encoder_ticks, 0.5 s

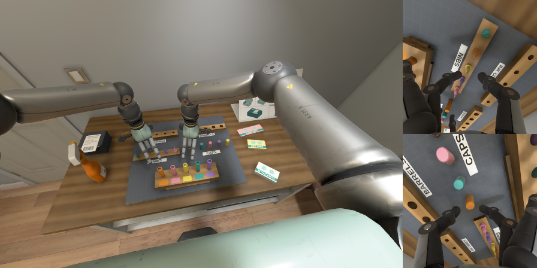R joints 93 7 -119 72 -64 13 -3, 579 -43 86, -3 1 -100, -94 34 4, 35, tips 0 -27 145, 23 102 129, 0 26 146, -23 101 131. L joints 97 27 -117 83 -66 12 -13, 578 173 112, -5 -5 -100, 94 35 -6, 30, tips 0 24 145, 23 -102 129, 0 -23 146, -23 -103 129. Torso joints 840. Base. Camera 132 -12 712, 62 -11 -78, -17 -98 0
3111,2129,699,2871,1322,2201,2015,35,0,-27,145,23,102,129,0,26,146,-23,101,131,3148,2352,716,2993,1298,2187,1903,30,0,24,145,23,-102,129,0,-23,146,-23,-103,129,840,0,0,2048

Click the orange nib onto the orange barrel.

3111,2129,699,2872,1322,2200,2016,36,0,-28,145,23,103,130,0,25,146,-23,103,129,3117,2367,689,2967,1324,2170,1866,29,0,24,145,23,-102,130,0,-23,146,-23,-102,129,841,0,0,2048
